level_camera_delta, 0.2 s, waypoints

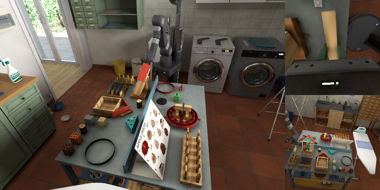R -4 906 1568, 0 100 0, 22 0 98, 27. Base. Camera 979, -2 59 81, 100 4 0

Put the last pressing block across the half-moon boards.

R500447500500500500473 B500500500
